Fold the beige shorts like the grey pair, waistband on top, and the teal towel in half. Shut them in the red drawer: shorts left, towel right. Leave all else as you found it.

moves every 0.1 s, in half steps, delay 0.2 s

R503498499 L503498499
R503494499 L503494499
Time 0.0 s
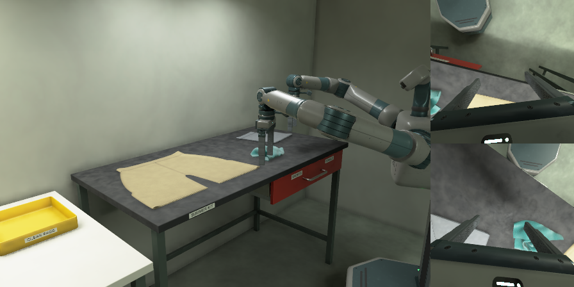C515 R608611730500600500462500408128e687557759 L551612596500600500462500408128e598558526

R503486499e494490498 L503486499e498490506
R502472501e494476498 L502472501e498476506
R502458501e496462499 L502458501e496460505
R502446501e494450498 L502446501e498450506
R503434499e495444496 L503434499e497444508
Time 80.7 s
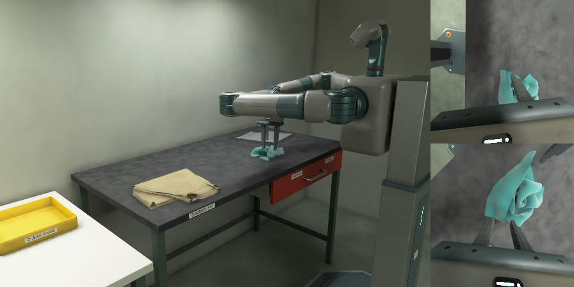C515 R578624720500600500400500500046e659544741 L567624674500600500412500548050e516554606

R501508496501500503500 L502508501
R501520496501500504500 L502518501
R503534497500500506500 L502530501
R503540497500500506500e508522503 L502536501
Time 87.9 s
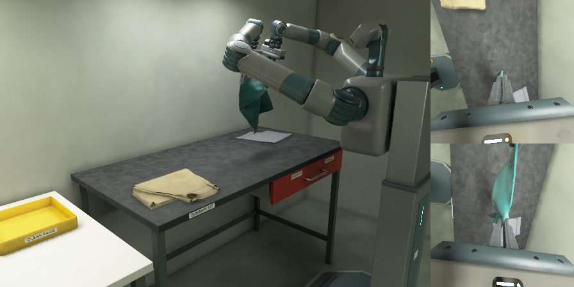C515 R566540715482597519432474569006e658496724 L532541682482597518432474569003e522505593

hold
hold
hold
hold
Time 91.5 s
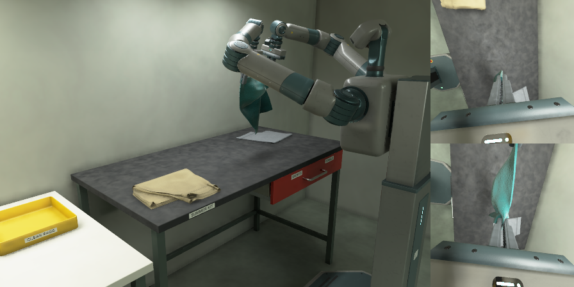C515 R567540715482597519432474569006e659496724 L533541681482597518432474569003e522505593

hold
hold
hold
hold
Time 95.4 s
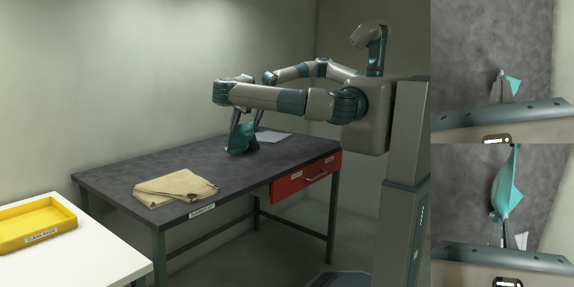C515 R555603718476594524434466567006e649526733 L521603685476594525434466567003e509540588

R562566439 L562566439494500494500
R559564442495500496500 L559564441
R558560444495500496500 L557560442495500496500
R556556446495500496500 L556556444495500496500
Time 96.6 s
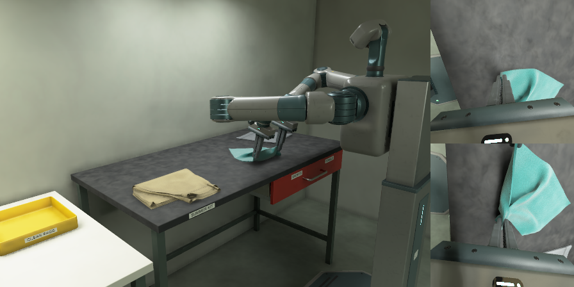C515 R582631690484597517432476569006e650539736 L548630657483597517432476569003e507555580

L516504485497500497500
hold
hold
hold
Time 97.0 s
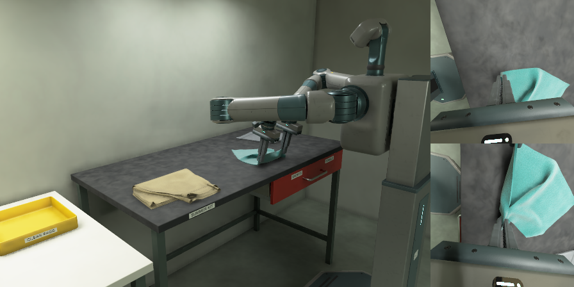C515 R587633686485598515431479570006e650541736 L553633652485598515431479569003e507555580

hold
hold
R503498499500500500514
hold
hold
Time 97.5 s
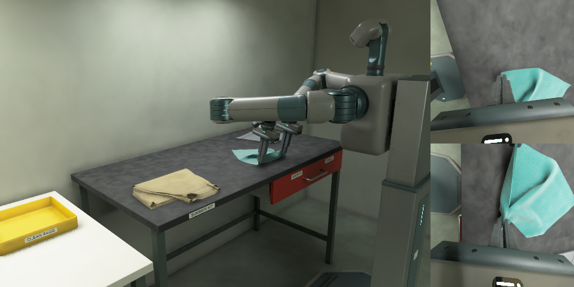C515 R587633686485598515431479570006e650541736 L553633652486598515431479569003e507555580

hold
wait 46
R501498498500500500520
hold
hold
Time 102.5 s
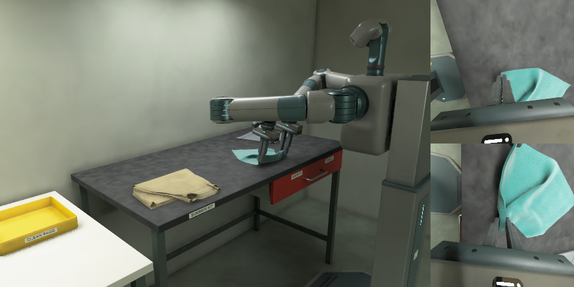C515 R587633686485598515431479570020e650541736 L553633652486598515431479569003e507555580

hold
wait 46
R502498501500500500505
hold
hold
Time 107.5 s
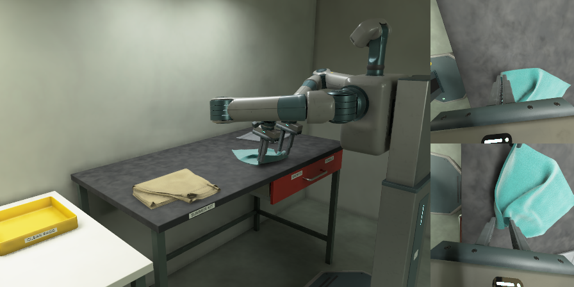C515 R587633685485598515431479570040e650541736 L553633652486598515431479569003e507555580

hold
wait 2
R509500505499500497500
R516500510495500496500
R518500515492500493500
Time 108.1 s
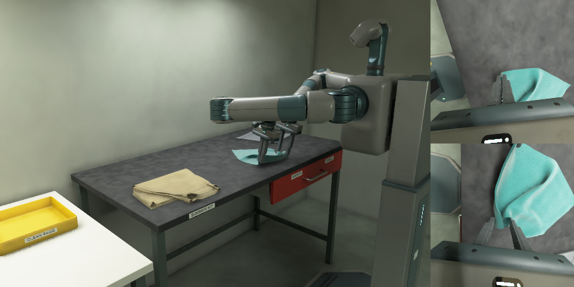C515 R587633686486598515431479570045e650541736 L553633652486598515431479569003e507555580

R519504513492500493500
R516514510494500494500
R513522505
R508520501
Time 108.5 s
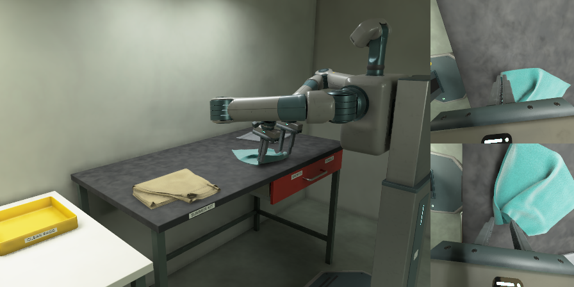C515 R589634688489599511431485570045e653541738 L553633652486598515431479569003e507555580

hold
hold
hold
hold
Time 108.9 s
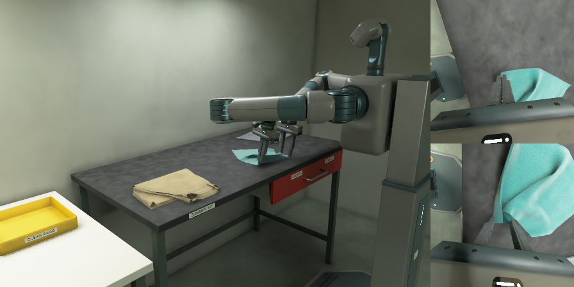C515 R591637688490599510430486570045e654543739 L553633652486598515431479569003e507555580

R501492496497500497505
R502486494494500494516
R501480492491500490500
R503482486487500489519
R508486477487500489500
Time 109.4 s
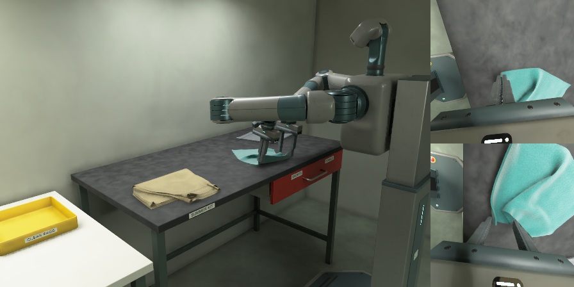C515 R591636688493599508430489571061e654543739 L553633652486598515431479569003e507555580

R514490473489500490500
R513494477
R509496486
hold
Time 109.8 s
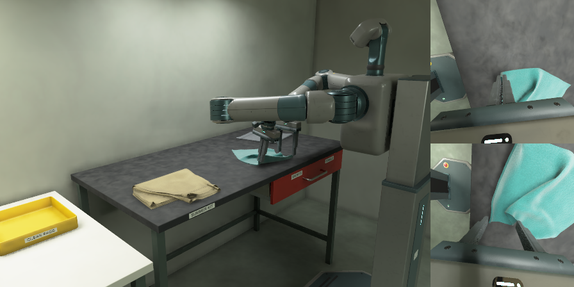C515 R592633685499600501430498571080e654542738 L553633652486598515431479569003e507555580

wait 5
R500500500
hold
hold
hold
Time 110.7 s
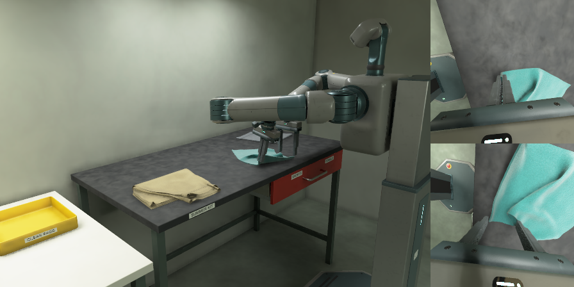C515 R592633684500600500430499571080e653543738 L553633652486598515431479569003e507555580

R508500488500500500490
R514500478501500503474e491496495
R520502469503500503500
R520506469505500504491
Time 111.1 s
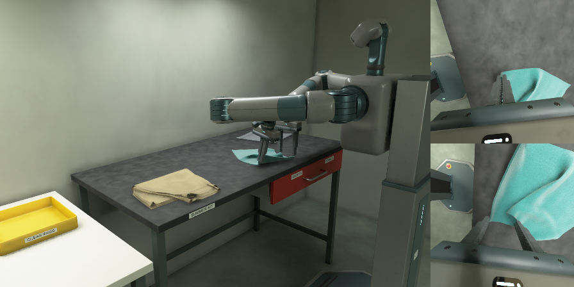C515 R592634684500600500430499571070e653543738 L553633652486598515431479569003e507555580

R516514472505500504500
R512522479503500503495
R507530487
R505530493
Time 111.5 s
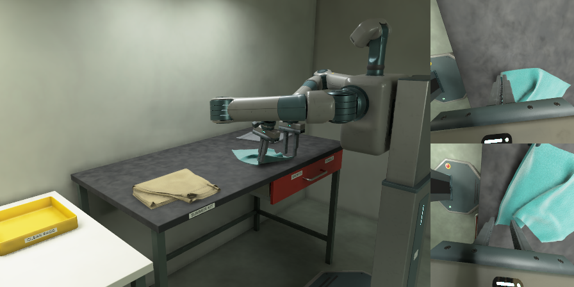C515 R595635679498600503430496571045e651542737 L553633652486598515431479569003e507555580

R503522497
hold
hold
hold
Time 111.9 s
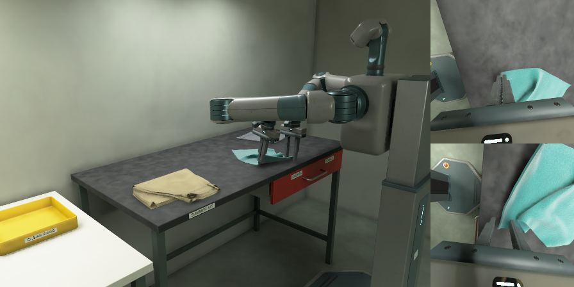C515 R596639677497600503430495571040e650546737 L553633652486598515431479569003e507555580

R500502500500500500496
R499502502500500500491
R499500504
R499500504500500500496
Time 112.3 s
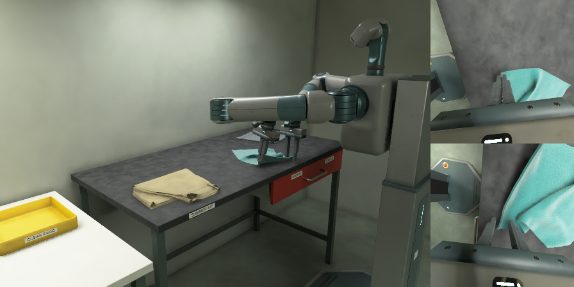C515 R595640677497600503430495571031e650546737 L553633652486598515431479569003e507555580

R496500505
R496500505502500501495
R496500505
R497500503500500500496
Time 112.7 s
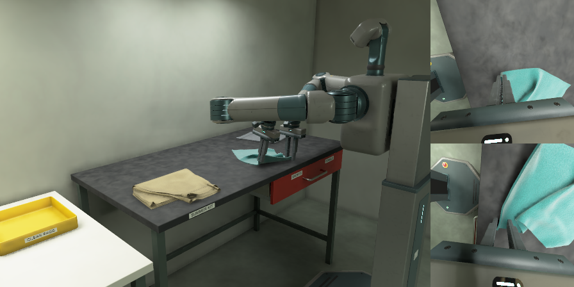C515 R595640678496600504430495571022e650546737 L553633652486598515431479569003e507555580

R496500505
R496500505500500500496
hold
R498500506500500500493
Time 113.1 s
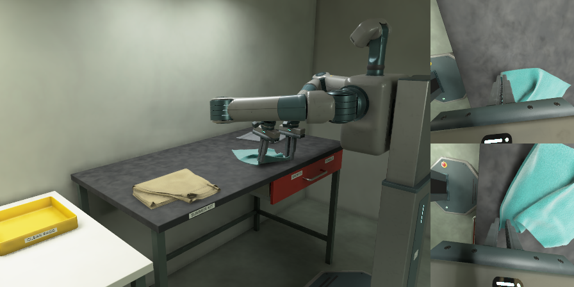C515 R594640679496600504430495571014e650546737 L553633652486598515431479569003e507555580

R495500507500500500493
R495500509500500500495
R495500507
hold
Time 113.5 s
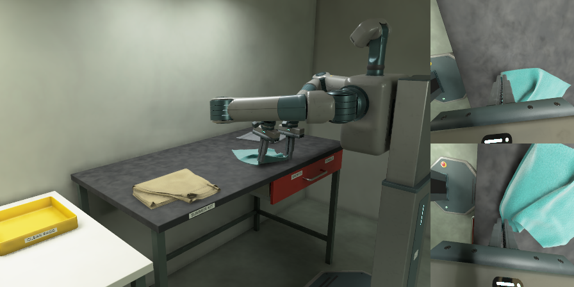C515 R593640680497600504430495571003e650546737 L553633652486598515431479569003e507555580

hold
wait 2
R499480504501502503500 L501482498498500499500
R495462509503502503500 L501462498497500497500
R493440513506500506500 L501442498
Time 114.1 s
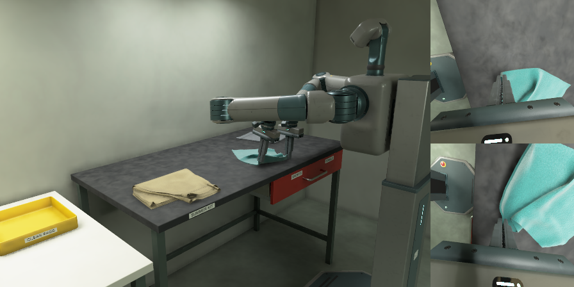C515 R593640680497600504430495571003e650546737 L553633652486598515431479569003e507555580

R491430514506500506500e512448502 L501432498495500496500
R490420516506500506500e515440501 L499424497
R488412517506500506500e515436499 L497416501
R484404520 L494410506
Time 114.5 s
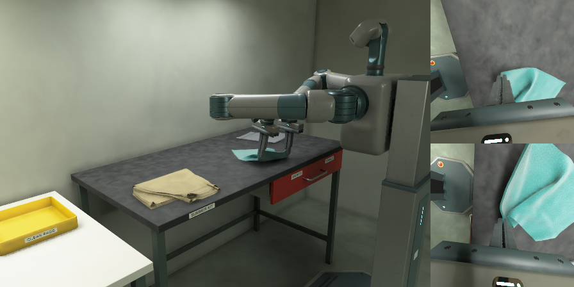C515 R591632682494600506430491571003e651541737 L553626652487598513431481570003e506551579

R481398523505500504500 L490404509
R479392524 L487398512
R478386526505500504500 L484394515
R477382524e519432490 L486390514
